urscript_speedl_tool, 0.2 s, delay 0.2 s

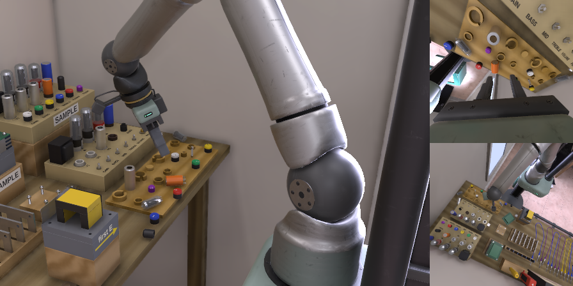R -104 559 1105, 35 93 6, -32 6 94, 38. Camera 660, 1 44 90, 100 -3 0

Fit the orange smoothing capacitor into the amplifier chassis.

speedl(in_tool([0.009, -0.010, 0.050, -0.01, -0.03, 0.11]), a=5)
rq_move(167)
